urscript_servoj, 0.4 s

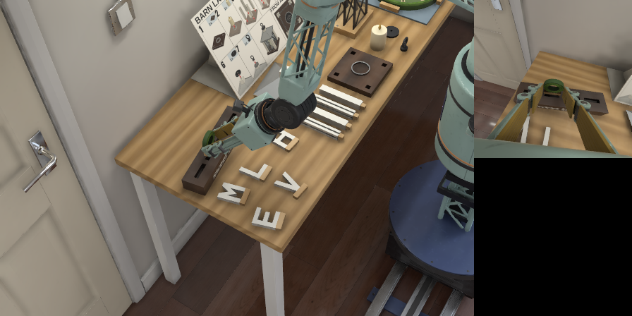R joints -57 45 124 58 -38 -13, 600 560 887, 69 11 -72, 16 -99 0, 55. Torso joints 126. Base. Camera -193 1442 2334, 39 -47 -79, -83 -56 -7
servoj([-0.9981, 0.7826, 2.1694, 1.0187, -0.6552, -0.2338])
rq_move(175)
set_torso([0.126])
set_base([0.000, 0.000, 0.0000])

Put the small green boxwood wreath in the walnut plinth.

servoj([-0.9992, 0.8089, 2.1677, 0.9928, -0.6680, -0.1997])
rq_move(184)
